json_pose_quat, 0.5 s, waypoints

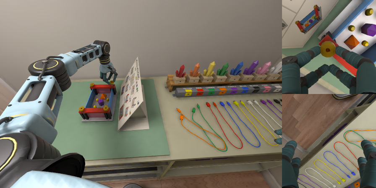R 432 -339 274, 0 0 -100, 24 97 0, 112, tips 19 -66 131, 19 66 131, -19 66 131, -19 -66 131. L 561 492 137, -1 1 -100, -95 31 1, 22, tips 19 17 131, 19 -21 131, -19 -7 127, -19 7 127. Base. Head 27 45. Camera 127 37 603, 63 32 -71, 45 -89 0
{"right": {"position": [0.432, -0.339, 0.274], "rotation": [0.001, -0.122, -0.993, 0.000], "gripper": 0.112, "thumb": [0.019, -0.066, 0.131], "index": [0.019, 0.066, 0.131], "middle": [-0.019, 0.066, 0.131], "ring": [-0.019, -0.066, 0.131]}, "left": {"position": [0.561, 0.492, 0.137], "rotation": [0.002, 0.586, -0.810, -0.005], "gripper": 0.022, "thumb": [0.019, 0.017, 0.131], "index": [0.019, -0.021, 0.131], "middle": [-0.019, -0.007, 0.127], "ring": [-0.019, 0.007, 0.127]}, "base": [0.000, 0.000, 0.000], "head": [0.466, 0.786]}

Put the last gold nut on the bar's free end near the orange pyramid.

{"right": {"position": [0.431, -0.339, 0.274]}, "left": {"position": [0.562, 0.494, 0.131], "rotation": [-0.006, 0.571, -0.821, 0.000], "gripper": 0.008, "thumb": [0.019, 0.006, 0.127], "index": [0.019, -0.003, 0.124], "middle": [-0.019, -0.003, 0.125], "ring": [-0.019, 0.003, 0.125]}}
